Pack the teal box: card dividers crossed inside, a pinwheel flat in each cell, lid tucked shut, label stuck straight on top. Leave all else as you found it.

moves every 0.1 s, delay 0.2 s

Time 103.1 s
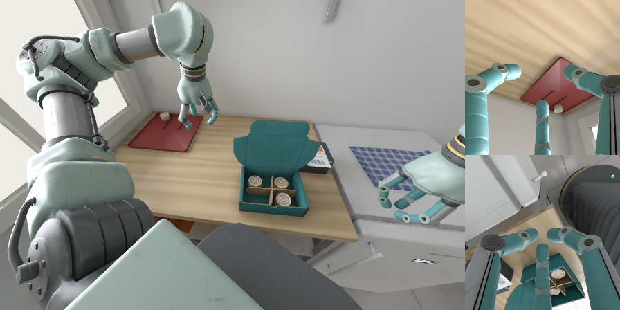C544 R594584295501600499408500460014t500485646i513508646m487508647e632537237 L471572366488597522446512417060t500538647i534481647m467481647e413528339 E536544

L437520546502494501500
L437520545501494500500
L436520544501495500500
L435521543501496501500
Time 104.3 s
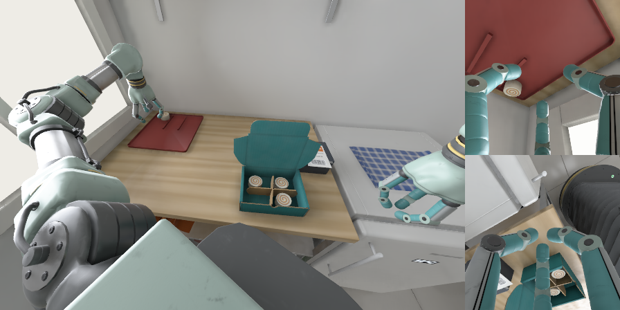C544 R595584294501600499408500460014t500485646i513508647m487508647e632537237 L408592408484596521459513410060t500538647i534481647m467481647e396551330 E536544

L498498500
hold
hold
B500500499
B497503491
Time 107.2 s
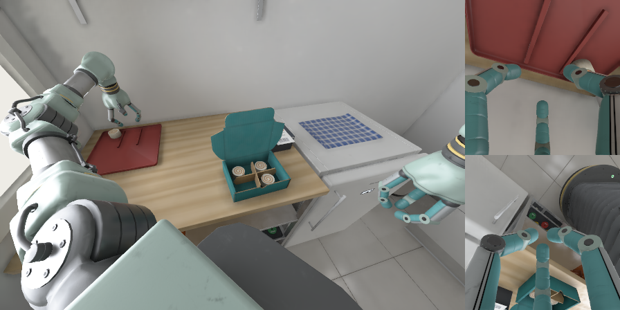C544 R595584294501600499408500460014t500485646i513508646m487508647e632537237 L378598408484596522459514410060t500538647i534481647m467481647e392554326 E536544

L459505494
L477501496
L490500497
hold
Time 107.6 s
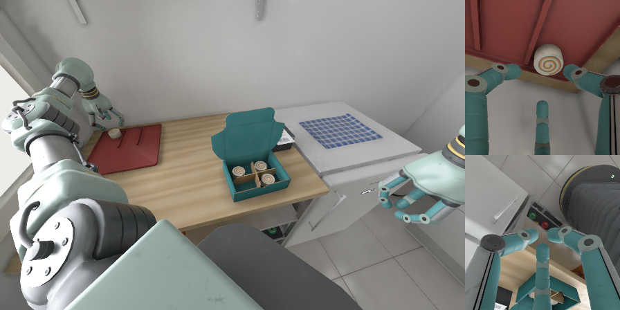C544 R595584295501600499409500460014t500485646i513508646m487508647e632537237 L360601407484596522459514410060t500538647i534481647m467481647e393554327 E536544

L500498498
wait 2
L501502498500500497500
L500506498500501494500
L500514498499501491500
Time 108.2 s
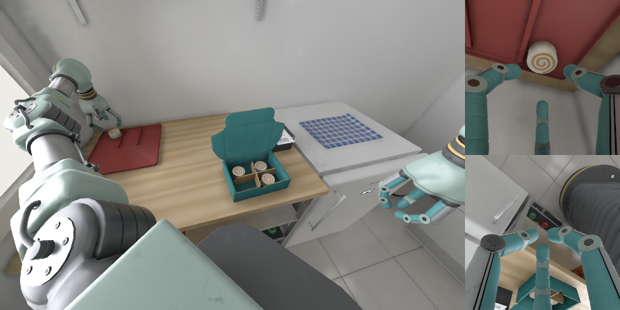C544 R595584294501600499408500460014t500485646i513508646m487508647e632537237 L358602406484596522459514410060t500538647i534481647m467481647e394554328 E536544

L500518498500501491500
L500520498
L500519498501500497500
L500516497
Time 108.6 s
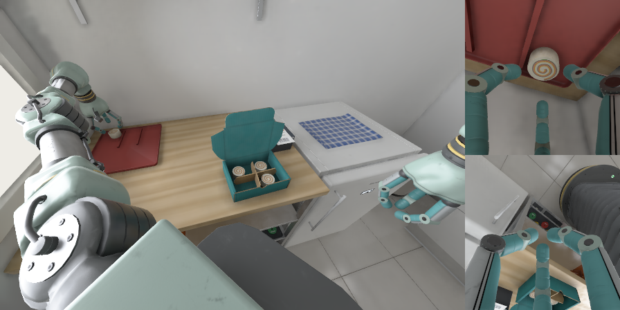C544 R595584295501600499408500460014t500485646i513508646m487508647e632537237 L358606406492597522459517410060t500538647i534481647m467481647e398553332 E536544

L500513497500500499500t500495500i496502500m504503500
L501509497t500494500m505503500
L502505498t500494500i496503500
L502502498t500494500i496503500m505503500
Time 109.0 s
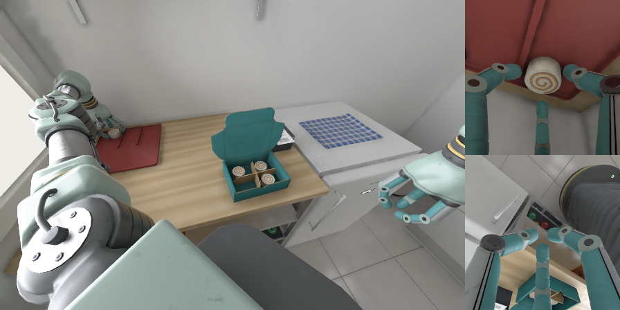C544 R595584294501600499408500460014t500485646i513508646m487508647e632537237 L358613406495597522460518410059t500537647i533481647m468481647e400555334 E536544

Lt500494500i496502501m505503500
Lt500497500m505503500
Lt500500499i501500500m505503499
Lt500496498i497503498
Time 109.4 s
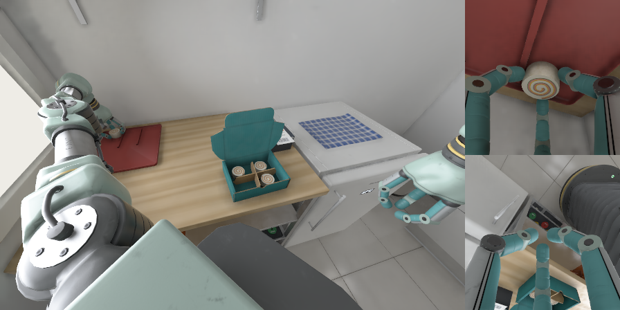C544 R595585295501600499408500460014t500485646i513508646m487508647e632537237 L358614407496597522460519410046t500530647i529483646m474485647e401556336 E536544

R500499499 Lt500494498i496504498m504502498
L500498498t500495499i496504499
L500495497
L500491497
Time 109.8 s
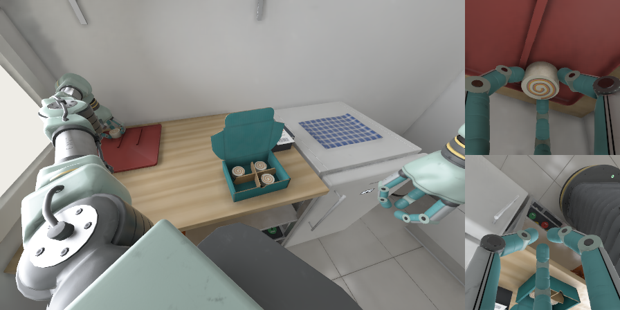C544 R595585295501600499408500460014t500485646i513508646m487508647e632537237 L358614407496597522460519410044t500529646i529483646m475486647e402556336 E536544

L500486497
L503481495500500500500
L505477493
L506476491
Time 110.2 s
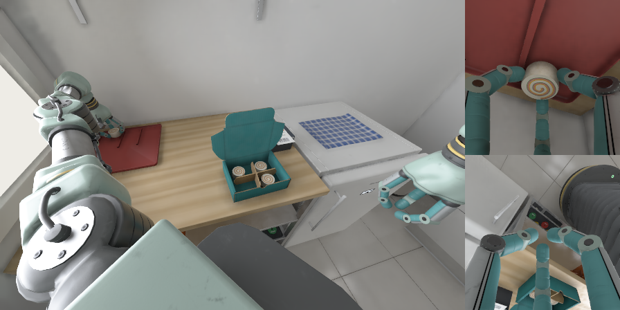C544 R595584294501600499408500460014t500485646i513508646m487508647e632537237 L358612406495597522460518410044t500529647i529483646m476486646e401555335 E536544

L505478492
L503485493
hold
hold
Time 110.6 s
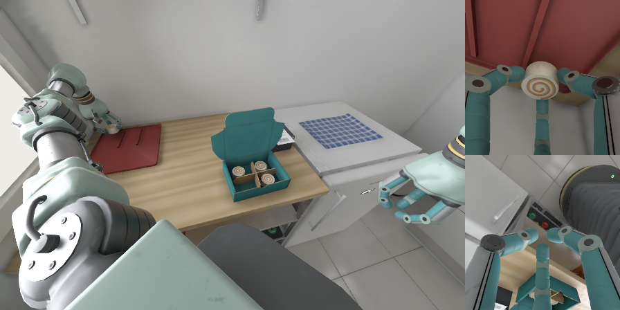C544 R595584294501600499408500460014t500485646i513508646m487508647e632537237 L359606405495597522460518410044t500529647i529483646m476486646e395554329 E536544

hold
hold
hold
L509495497
L518492496500501500500
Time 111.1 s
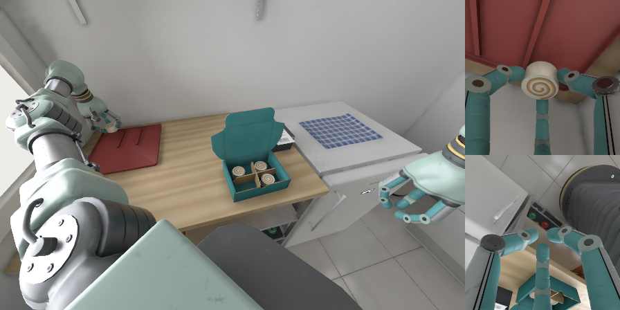C544 R595585294501600499408500460014t500485646i513508646m487508647e632537237 L360604404495597522460518410044t500529647i529483646m476486646e394554328 E536544

L533487493500502501500
L546482490500504501500
L559477488500504501500
L567474487500505501500i495503499e493507489
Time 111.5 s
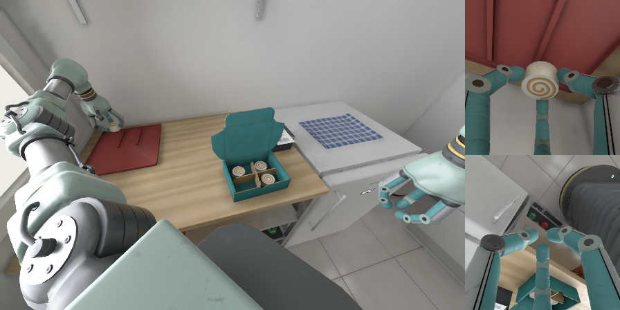C544 R595584294501600499408500460014t500485646i513508646m487508647e632537237 L366602403495597522458518411044t500529647i529483646m476486646e391555325 E536544

L571473485499505500500e497504495
L571474483499505500500e501501500
L569476477499505500500e501499500
L567479471499504500500
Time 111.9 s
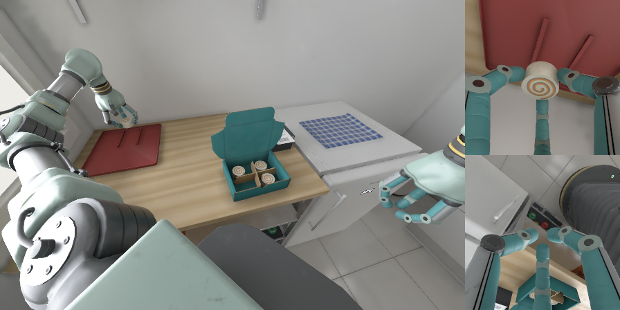C544 R595584295501600499409500460014t500485646i513508646m487508647e632537237 L388594399495597522453517413044t500529647i528483646m476486646e387558319 E536544

L564483462499504500500
L562486455499504500500
L560488450499504500500
L560488448499503500500e501497501
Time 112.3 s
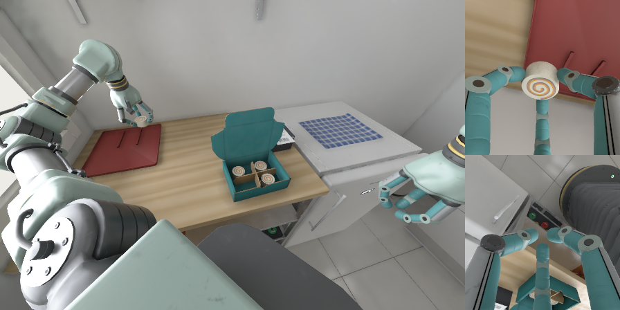C544 R595584294501600499408500460014t500485646i513508646m487508647e632537237 L410588390495597522449517415044t500529647i528483646m475486646e386558318 E536544

L559488448499503500500e505495506
L559489448499503500500e509493513
L559489448498504500500
L559489448
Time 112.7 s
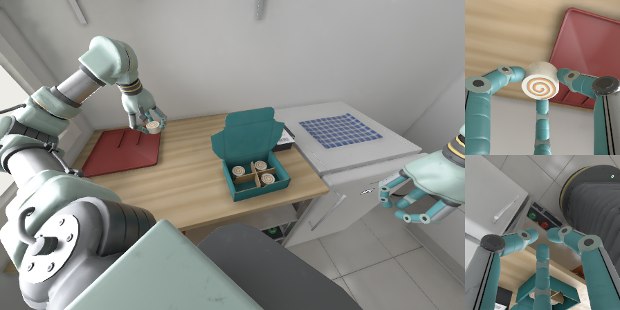C544 R595584295501600499409500460014t500485646i513508646m487508647e632537237 L429584374495597522446516417044t500529647i528483646m475486646e385557317 E536544

L560489448498503500500
L560489448499503500500
L560489447499504500500
L560489448498504500500
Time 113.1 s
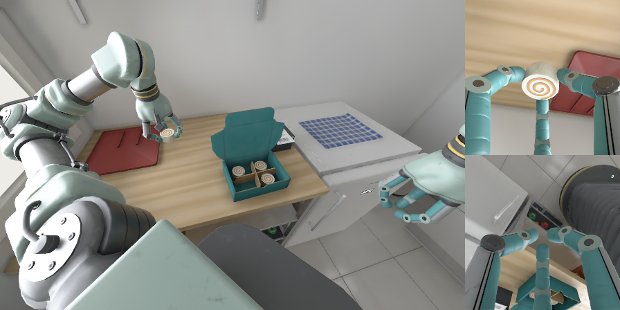C544 R595584295501600499408500460014t500485646i513508646m487508647e632537237 L449581357495597522443515419044t500529647i528483646m475486646e390554324 E536544

L560491451498504501500e548451535
L560495456498503501500e555445532
L560501465499503501500e562451531
L562508472499504500500
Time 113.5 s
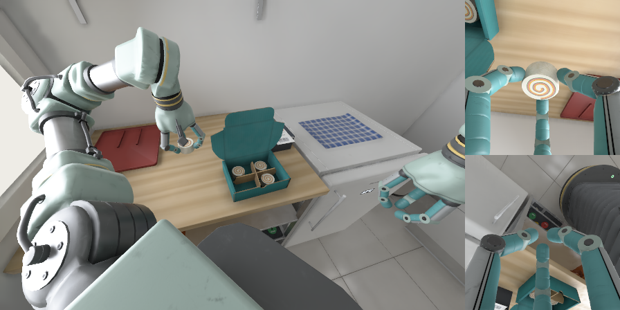C544 R595584295501600499408500460014t500485646i513508646m487508647e632537237 L468579341495598521439514422044t500529647i528483646m475486646e403544336 E536544

L563514480499505500500
L564517484498505500500
L564519486498505500500
L563520486498504500500
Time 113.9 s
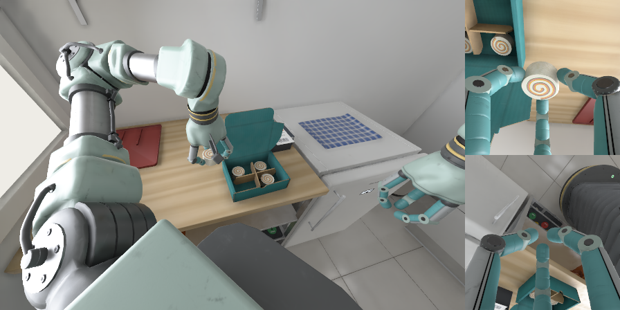C544 R594585295501600499408500460014t500485646i513508646m487508647e632537237 L488582333495598521436513424044t500529647i528483646m475486646e424530346 E536544

L556522488499504500500
L546524490e558516512
L531526493500503500500
L519526495
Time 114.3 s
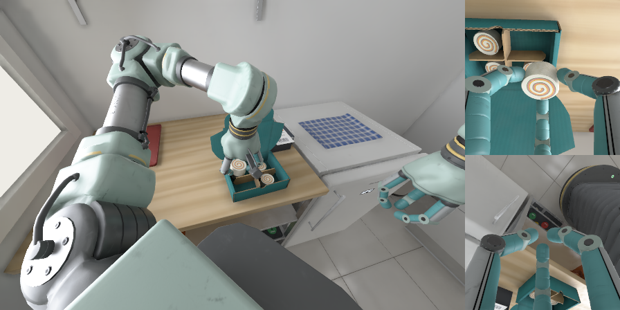C544 R594585294501600499408500460014t500485646i513508646m487508647e631537237 L508589329495598520432511427044t500529647i528483646m475486646e449528353 E536544

L508521497i495502499m502503499
L503515498
L500508499
hold
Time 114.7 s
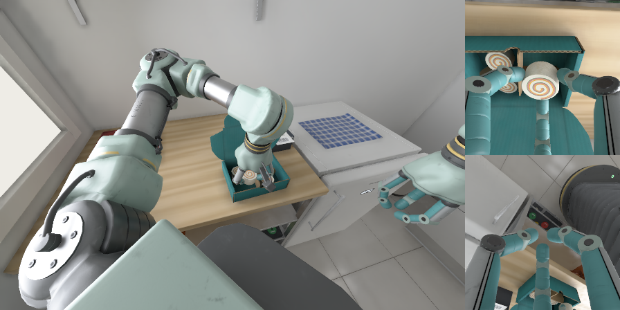C544 R594585294501600499408500460014t500485646i513508646m487508647e631537237 L514598327495598520431511428044t500529647i528483646m475486646e460534355 E536544

hold
hold
Li496504498m504501499
hold
hold
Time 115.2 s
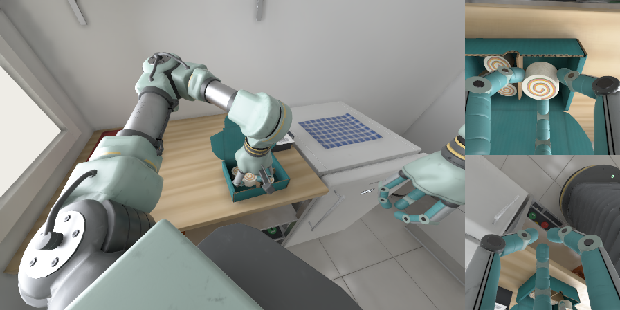C544 R594585294501600499408500460014t500485646i513508646m487508647e631537237 L515599327495598520431511429044t500529647i528483646m475486646e460536356 E536544

L499499499
L499499500
hold
L499499500
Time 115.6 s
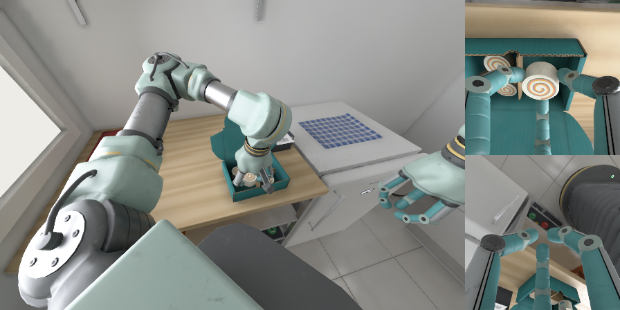C544 R594585294501600499408500460014t500485646i513508646m487508647e631537237 L514599327495598520431511429044t500529647i528483646m475486646e460536356 E536544

hold
L499499499
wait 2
Rt500495500i504502500m495502500 L499502500500500501500
L499506500500499502500
Rm496502500 L498512502501499505500
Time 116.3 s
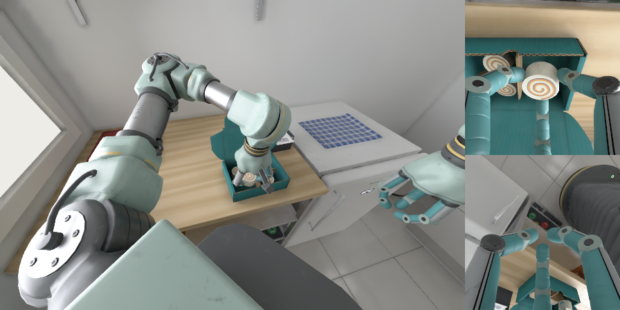C544 R594585294501600499408500460014t500485646i513508647m487508647e631537237 L514599328495598520431511429044t500529647i528483646m475486646e460536356 E536544

L498516503502498506500
L498517503502499506500
L498516503501499505500
L498513502e505515502
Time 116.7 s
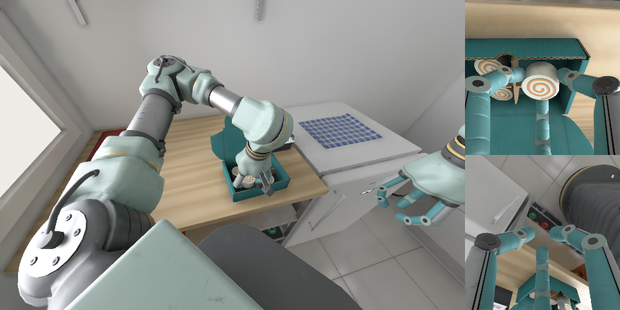C544 R594585294501600499408500460024t500480646i517510647m483510647e631537237 L514604329490597521431509428044t500529647i528483646m475485646e462537356 E536544

L498510502
L499507501
L499504501t500497499i497502499m502502499
Lt500499500i499501500m501501500
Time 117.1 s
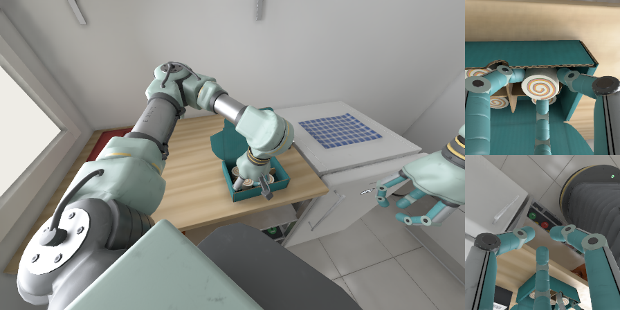C544 R594585294501600499409500460024t500480646i517510647m483510647e631537237 L513608330486597521432506427044t500529647i528483646m475485646e464541357 E536544

L499502500t500501500i501499500m499499500
Lt500502500i502499500m498498500
Lt500503500i503498500m498498500
Lt500502500
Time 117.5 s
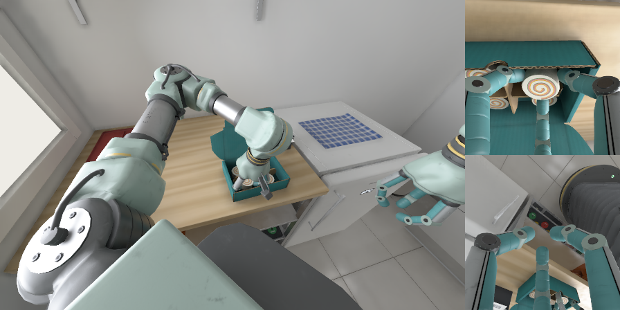C544 R594584295501600499408500460024t500480646i517510647m483510647e631537237 L513609330487597521432507427045t500530647i528483646m474485647e464542357 E536544

hold
Li504498501
hold
R500499499501496501500 Li504498501
R500499499501492502500 Li505497501
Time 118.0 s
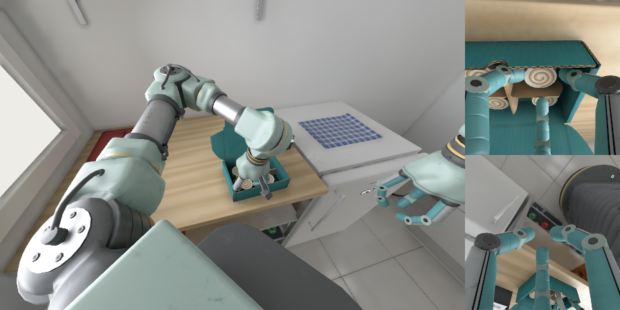C544 R594584295501600499408500460024t500480646i517510647m483510647e631537237 L513609330488597521432507427048t500532647i528483645m473484647e464542357 E536544

R500499499502484503500 L499499499
R500499499503478504500 L500496498
R500499499505473505500 L501488495i505497502
R500499499506471505500 L502478493t500495500i500501502m503502500
